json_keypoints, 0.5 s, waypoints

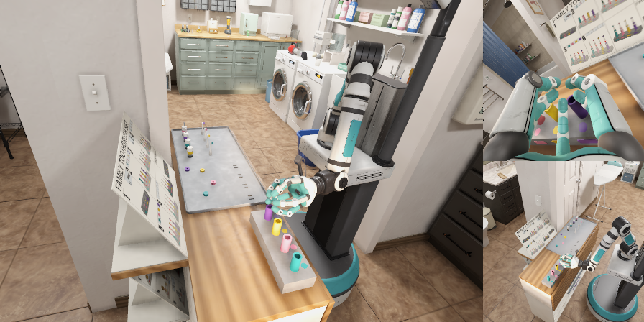R 539 321 113, 99 12 -3, -2 -6 -100, 32, tips 0 -22 145, 18 -6 146, 16 20 146, -16 19 146, -16 -5 146. Base. Camera 902 851 632, -35 -77 -53, -93 37 9
{"arm": {"points": [419.9, 305.6, 116.4, 539.5, 322.1, 139.1, 538.4, 319.1, 87.1], "thumb": [0.0, -21.6, 145.4], "index": [17.9, -5.8, 146.0], "middle": [15.9, 20.3, 146.1], "ring": [-15.6, 19.2, 145.7], "little": [-16.0, -5.0, 145.9]}, "base": [0.0, 0.0, 0.000]}

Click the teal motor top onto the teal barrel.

{"arm": {"points": [419.9, 305.6, 116.2, 539.6, 322.6, 146.7, 538.3, 318.6, 79.3], "thumb": [0.0, -28.6, 146.4], "index": [26.9, -9.1, 146.1], "middle": [19.5, 27.1, 147.0], "ring": [-19.1, 26.0, 146.2], "little": [-27.8, -9.3, 146.4]}, "base": [-0.2, -0.2, 0.000]}
